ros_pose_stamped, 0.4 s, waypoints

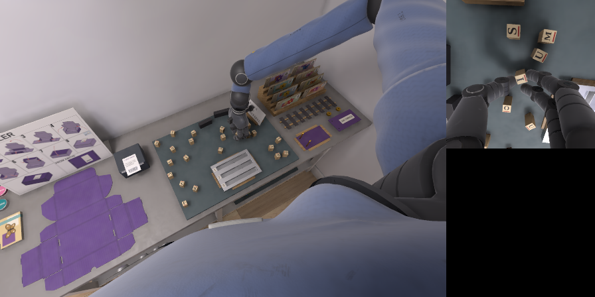R 635 -275 50, 0 0 -100, -97 -24 0, 11, tips 0 -19 177, 15 19 178, -15 11 178. Head -19 60. Camera 120 -29 908, 46 -16 -87, -33 -95 0
pose: {position: {x: 0.6345, y: -0.2751, z: 0.0496}, orientation: {x: 0.786, y: -0.618, z: 0.003, w: 0.001}}
gripper: {position: 0.0114}
thumb: {thumb_x: 0.0000, thumb_y: -0.0190, thumb_z: 0.1770}
index: {index_x: 0.0152, index_y: 0.0191, index_z: 0.1779}
middle: {middle_x: -0.0152, middle_y: 0.0107, middle_z: 0.1781}
head: {pan: -0.331, tilt: 1.055}

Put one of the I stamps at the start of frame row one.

pose: {position: {x: 0.6333, y: -0.2735, z: 0.0527}, orientation: {x: 0.785, y: -0.619, z: 0.002, w: 0.001}}
gripper: {position: 0.0000}
thumb: {thumb_x: 0.0000, thumb_y: -0.0130, thumb_z: 0.1750}
index: {index_x: 0.0152, index_y: 0.0156, index_z: 0.1769}
middle: {middle_x: -0.0152, middle_y: 0.0086, middle_z: 0.1771}
head: {pan: -0.331, tilt: 1.052}
